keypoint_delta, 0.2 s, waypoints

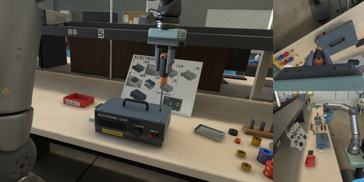R 93 101 578, 0 100 0, -74 0 68, 32. Base. Camera 388, 2 30 95, 100 -6 0

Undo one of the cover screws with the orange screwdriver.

R506499498493501506508501493 B501500500
